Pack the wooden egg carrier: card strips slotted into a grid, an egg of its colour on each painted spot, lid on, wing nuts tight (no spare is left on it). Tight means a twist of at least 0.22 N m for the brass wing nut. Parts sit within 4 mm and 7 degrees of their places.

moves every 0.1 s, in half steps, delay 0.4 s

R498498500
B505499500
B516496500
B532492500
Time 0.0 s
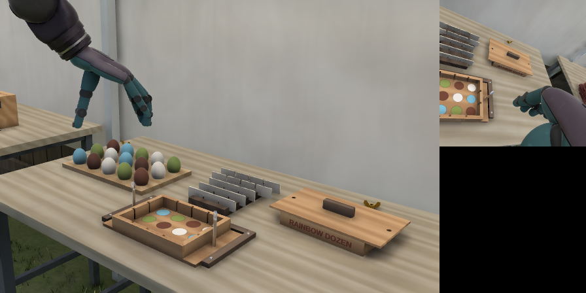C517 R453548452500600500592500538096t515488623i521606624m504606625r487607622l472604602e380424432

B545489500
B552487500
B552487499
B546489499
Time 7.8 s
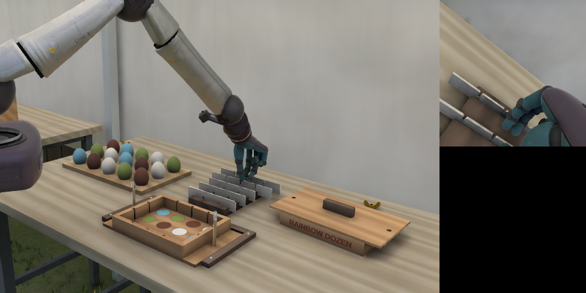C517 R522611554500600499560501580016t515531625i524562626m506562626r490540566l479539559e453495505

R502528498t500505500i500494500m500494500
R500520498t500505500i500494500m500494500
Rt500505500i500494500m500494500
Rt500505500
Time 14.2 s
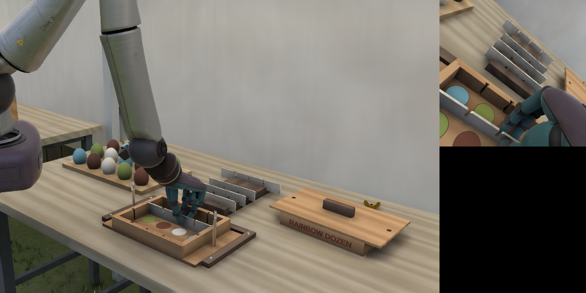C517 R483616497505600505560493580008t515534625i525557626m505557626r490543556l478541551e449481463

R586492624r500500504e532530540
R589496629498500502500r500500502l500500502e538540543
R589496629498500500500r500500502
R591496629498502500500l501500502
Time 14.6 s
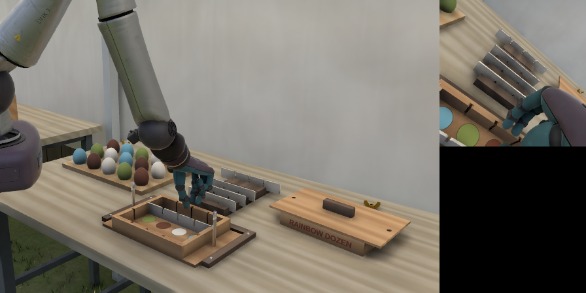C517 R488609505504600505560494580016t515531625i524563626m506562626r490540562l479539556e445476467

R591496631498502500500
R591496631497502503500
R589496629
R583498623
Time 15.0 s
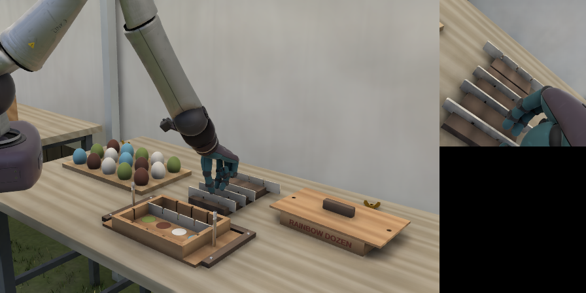C517 R503608526502600503559497580016t515531625i524563626m506562626r490540565l478539558e450482474

R565508598498500500500
R547516569
R525514537
hold
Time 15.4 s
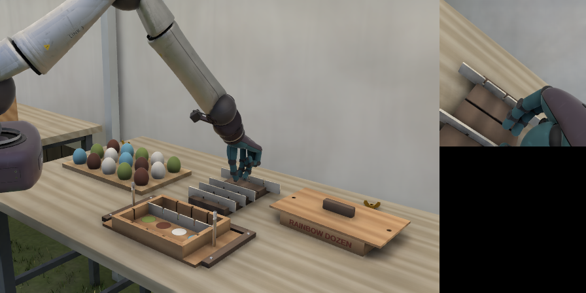C517 R517608545501600501560498580016t515531625i524563626m506562626r490540566l479539559e452490499

hold
hold
hold
hold
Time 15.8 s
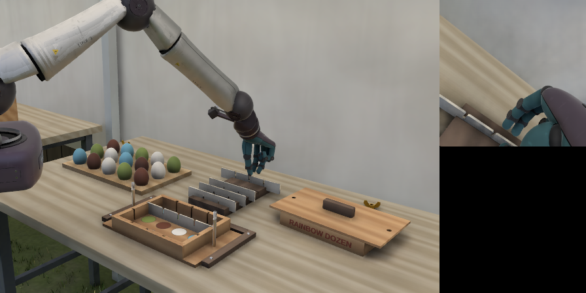C517 R528610562500600500560500580016t515531625i524563626m506562626r490540566l479539559e452501513

hold
R499498496
hold
R501498496
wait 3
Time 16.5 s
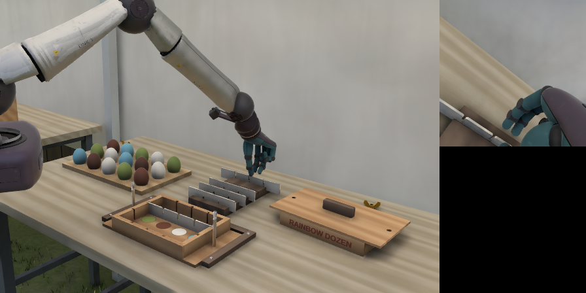C517 R528610563500600500560500580016t515531625i524563626m506562626r490540566l479539559e452501514

hold
R498510498
R498522498t500506500i500493500m500495500e504518509
R498532498e508524508
R500532498t500506500i500492499m500494500e510524506
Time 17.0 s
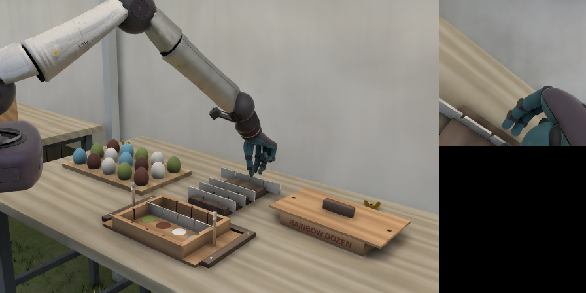C517 R529610563500600500560500580016t515531625i524563626m506562626r490540566l479539559e452501513

R500520498t500505500i500492499m500494500e509518502
R499510496t500505500m500494500e504510501
Rt500501499i500499499m500499499e502506502
Rt500507497i499498498m500499498r500500499l500500499
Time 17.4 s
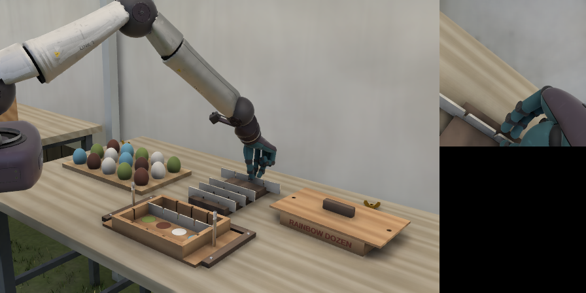C517 R529614563500600500560500580006t515536625i524557626m506558626r490540566l479539559e453504514

Rt501513495i498496498m500497497r500500497l500500498
Rt501515494i498493497m500494497l501500497
R500488498t501513495r500500497
R500470498r500500497l501501497
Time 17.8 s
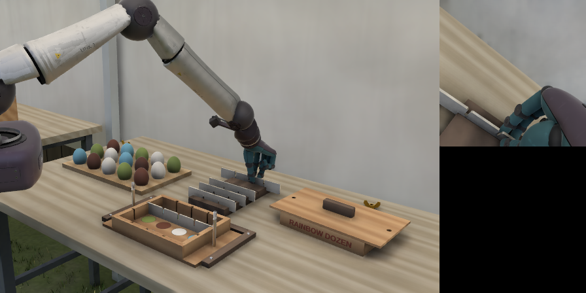C517 R529616563500600500560500580001t515538625i524553626m506554625r490540566l479539559e454505514

R494450491r500500497
R483438479r500500497l500500498
R464442451r500500497l500500498
R439456413500500498500
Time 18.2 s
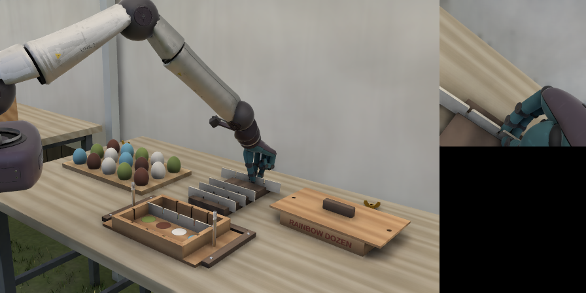C517 R529616563500600500560500580000t515540624i524553625m507554625r490540563l479539556e454505514

R420474383t502512496r500501497l500501498
R408486367500500498500
R403492364e493436354
R401496365500498498500e488448349
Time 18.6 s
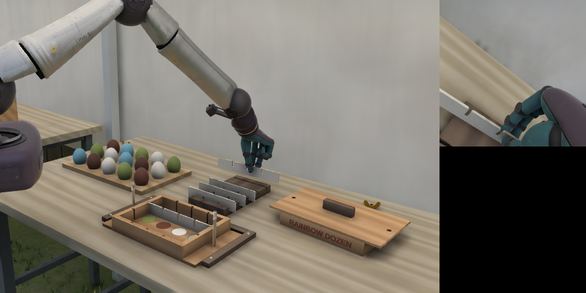C517 R525606558501600500560499580000t515540624i524553625m507554625r490540560l479540553e450497512

R399496365r500501499l500501499e480458357
R399498363502498498500e467460382
R399498363e456460416
R401498365r499501499e451460439
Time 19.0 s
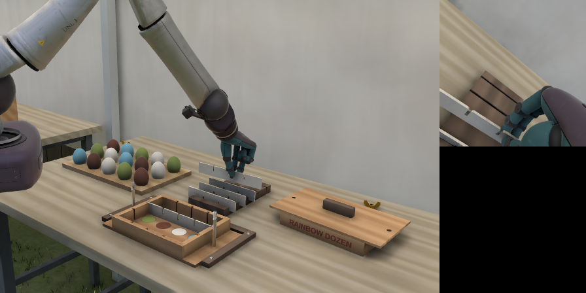C517 R511604536502600500560499580000t515540624i524553625m507554625r490541557l479541552e449483490

R402500367500500498500e452464450
R404502366500500498500e453470449
R416508382500500498500
R434518410
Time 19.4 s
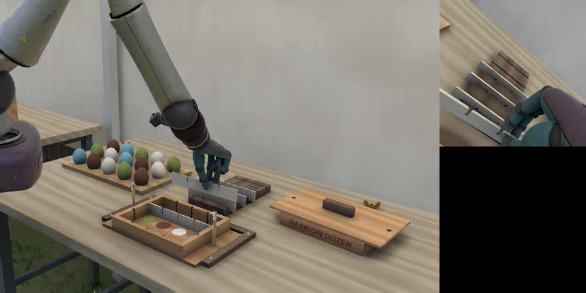C517 R494603513504600501560497580000t515540624i524553625m507554625r490542557l478541551e444476469

R458520444
R477516472500498500500
hold
hold
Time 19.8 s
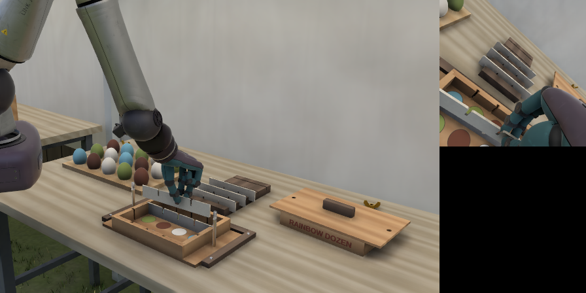C517 R479604492505600501560496580000t515540624i524553625m507554625r490542556l478542551e436470460

hold
hold
hold
hold
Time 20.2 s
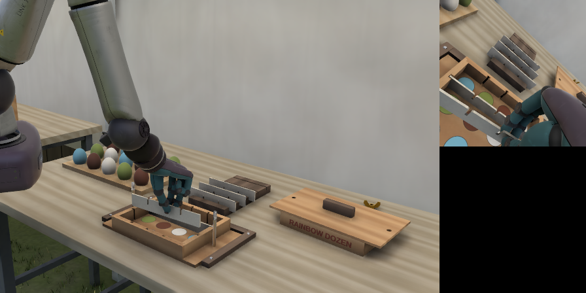C517 R475606487505600501559496580000t515540624i524553625m507554625r490542556l478542551e436471457

R498498502
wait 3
R498506498503504497500
R495514497505506495500
R495518495505506495500
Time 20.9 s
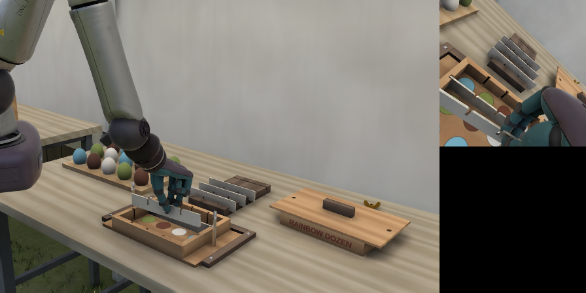C517 R475606487505600501559496581000t515540624i524553625m507554625r490542556l478542551e436471457

R497518497
R496514499e517514504
R495512503e516510517
R497514503502500502500e518512514
R498516500503500503500
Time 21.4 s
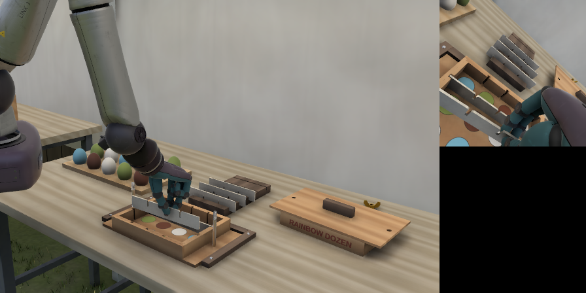C517 R475608487507600503561493579000t515540624i524553625m507554625r490542556l478542551e438473456

R500522498505500505500
R499526496
R499528496503500503500t503513495m499495498e529526500
R498528498e529524512
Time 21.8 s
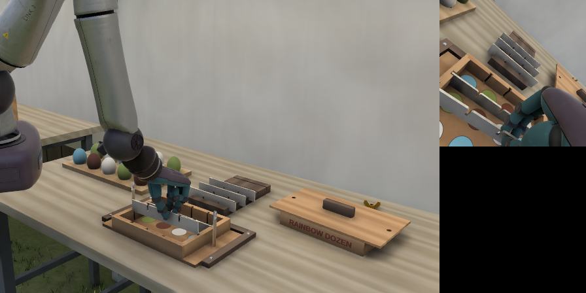C517 R475611487508600503561493579000t515540624i524553625m507554625r490542556l478542551e441475458

R500520500
hold
hold
R498500498
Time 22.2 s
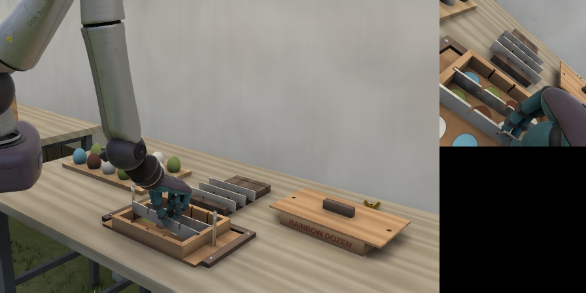C517 R475615487505600506561492579000t515540624i524553625m507554625r490542556l478542551e445479457

hold
hold
Rt501506498i499496499m499497499
R498498500t500499500i500499500m500499500
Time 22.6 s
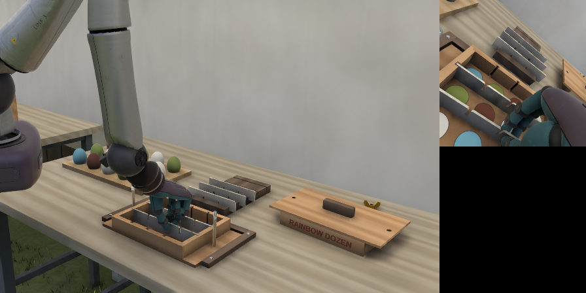C517 R475618487505600506561492579000t516540624i524553625m507554625r490542556l478542551e448481458

R498496500t500498500i500502500m500502500
R498492500t500496500i500504500m500504500
R498476500t500494500i501508500m500509500r500499502l500499501
R501460504t500494500i500507500m500507500r501497503l501497503
R511450522498500500500r500499506l501498505
R526454550497498503500r500499504
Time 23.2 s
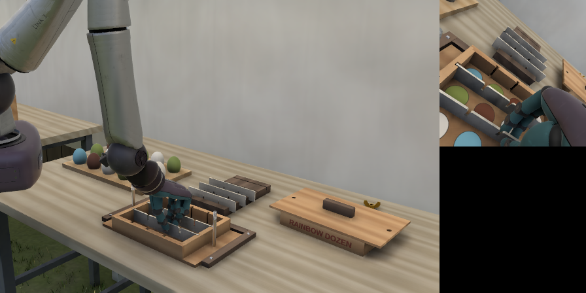C517 R475617487505600506561492579002t515538624i524554625m506555625r490542556l478542551e448481459

R544466584497498503500r500500503l500500502
R560480609497498503500r500500502l500500502
R567490624497500503500r500500502
R569494630495500503500r500500502
